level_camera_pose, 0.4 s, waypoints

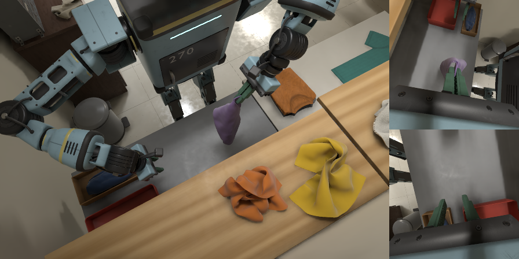R -182 837 204, 30 94 15, 47 -1 -88, 36. L 101 661 366, -51 82 -26, -47 -1 88, 3. Base. Camera 1045, -5 93 37, 100 6 0
R454709301530594515547499412036 L525665342449582474453499588003 B500500500

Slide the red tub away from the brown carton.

L525665342449582474453499588004
